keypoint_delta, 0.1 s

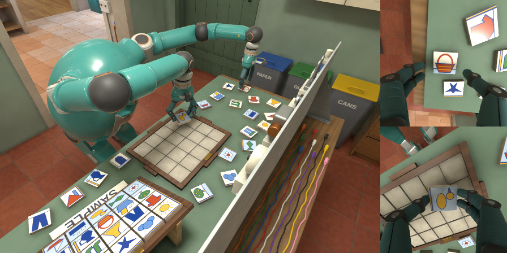R -22 577 688, -2 100 2, 87 1 49, 51, tips 0 -35 145, 12 33 147, -12 33 147. L 290 597 993, 0 100 0, -53 0 -85, 74, tips 0 46 145, 12 -45 147, -12 -45 147. Base. Camera 657, 1 68 73, 100 -2 0

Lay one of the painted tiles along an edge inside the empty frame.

R474502486504499530492501471t500508499i500493499m500493499 L500500500498500496502500504i500499500m500499500 B500500500
